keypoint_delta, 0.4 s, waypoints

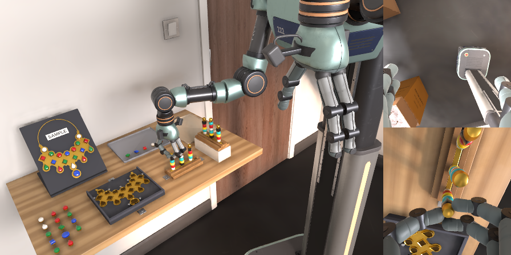R -127 660 953, 0 100 0, 83 0 -56, 2, tips 0 -12 129, 12 14 131, -12 1 127. L 163 244 427, 0 100 0, -29 0 96, 126, tips 0 75 145, 12 -74 147, -12 -74 147. Base. Camera 739, -4 49 87, 100 8 0

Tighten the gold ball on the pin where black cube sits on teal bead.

R499501502504499500492500499t500508495i500487494m500498499 L500500500500500500500500500 B500500500
